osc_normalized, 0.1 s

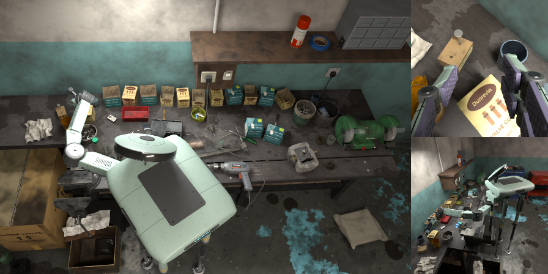R 940 82 182, 70 17 -69, 29 -96 6, 50. Base. Camera -501 293 1757, 41 -38 -83, -59 -80 7

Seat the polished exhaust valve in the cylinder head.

[0.099, 0.071, -0.054, 0.023, -0.005, 0.054, 0.17, 0.000, 0.000, 0.000]
